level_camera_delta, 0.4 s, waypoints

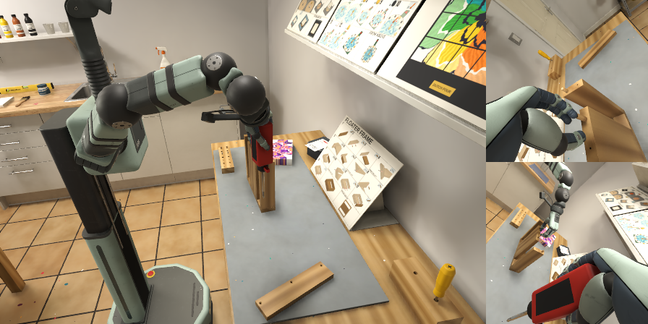R 11 343 644, 3 99 15, 26 -15 95, 25, tips -17 18 97, 17 51 103, 6 61 105, -12 60 102. L 9 545 1013, 0 100 -1, -61 1 79, 19, tips 13 -23 104, 19 -54 105, 6 -56 105, -8 -34 56. Base. Camera 816, -3 53 85, 100 7 0

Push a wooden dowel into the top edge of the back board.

R501499500500500500485t524546482i500479489m499485494r502490497 L497522502502500501502t500500500i501495502m500500500r500500500
